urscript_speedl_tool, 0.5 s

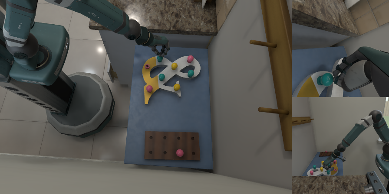R 73 811 495, 15 96 -24, 92 -5 40, 0, tips 16 43 122, 23 53 124, 6 53 123. Base. Camera 895, 0 95 32, 100 0 0

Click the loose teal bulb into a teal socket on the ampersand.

speedl(in_tool([0.011, -0.003, 0.031, 0.15, 0.25, 0.26]), a=5)
rq_move(242)
set_thumb([-0.004, -0.022, 0.010])
set_index([0.001, 0.013, 0.005])
set_middle([0.000, 0.011, 0.006])
set_base([0.000, 0.000, 0.000])
